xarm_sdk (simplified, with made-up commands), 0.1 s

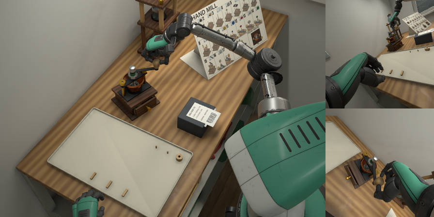R 534 -471 1061, -2 -1 -100, 100 -7 -2, 15, tips 16 26 107, 17 65 108, 6 45 63, -10 43 56, -22 42 51. L 564 85 968, 1 -55 -83, -41 76 -51, 16, tips 15 -32 124, 21 -62 125, 4 -62 125, -13 -63 122, -28 -65 109. Base. Camera 256 473 2004, 16 -61 -78, -97 -25 -1
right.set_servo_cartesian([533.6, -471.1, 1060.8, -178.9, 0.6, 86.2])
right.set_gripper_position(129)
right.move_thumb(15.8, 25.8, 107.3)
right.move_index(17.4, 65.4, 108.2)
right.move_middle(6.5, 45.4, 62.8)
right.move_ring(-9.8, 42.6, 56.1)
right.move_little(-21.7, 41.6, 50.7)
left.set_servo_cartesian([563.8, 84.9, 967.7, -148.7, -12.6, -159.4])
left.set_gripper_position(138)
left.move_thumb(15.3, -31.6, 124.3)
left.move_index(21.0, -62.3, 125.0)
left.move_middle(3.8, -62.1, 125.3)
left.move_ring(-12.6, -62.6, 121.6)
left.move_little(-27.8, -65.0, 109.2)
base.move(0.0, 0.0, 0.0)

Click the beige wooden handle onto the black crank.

right.set_servo_cartesian([534.0, -471.2, 1060.4, -179.0, 0.7, 86.2])
right.set_gripper_position(151)
right.move_thumb(15.9, 23.8, 107.3)
right.move_index(17.4, 67.5, 108.3)
right.move_middle(6.5, 45.5, 62.8)
right.move_ring(-9.9, 42.8, 56.0)
right.move_little(-21.3, 41.6, 50.7)
left.set_servo_cartesian([564.4, 85.1, 967.3, -148.7, -12.7, -159.4])
left.set_gripper_position(139)
left.move_thumb(15.4, -31.4, 124.3)
left.move_index(21.0, -62.4, 124.8)
left.move_middle(3.9, -62.6, 125.0)
left.move_ring(-12.6, -63.1, 121.7)
left.move_little(-27.8, -64.2, 109.2)
base.move(-0.1, 0.0, 0.0)
